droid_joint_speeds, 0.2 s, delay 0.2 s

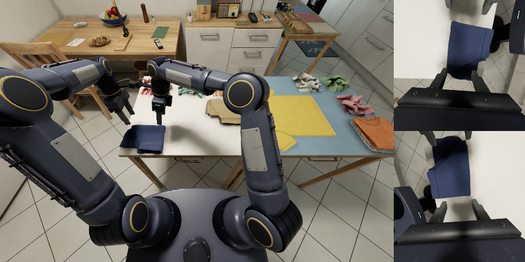R joints -30 60 21 58 -19 80 -36, 461 163 934, -18 16 -97, 98 -4 -19, 61. L joints 5 26 -7 83 -9 79 -95, 461 307 933, -18 -17 -97, -98 -3 18, 59. Torso joints 440. Base. Head 0 56. Camera 44 2 1442, 56 0 -83, 0 -100 0

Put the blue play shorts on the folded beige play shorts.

[-0.04, 0.23, -0.03, -0.11, -0.03, -0.12, 0.00, 0.45, 0.06, 0.13, 0.00, 0.08, 0.00, -0.22, -0.02, 0.43, 0.000, 0.000, 0.000, 0.00, 0.00, 0.00]
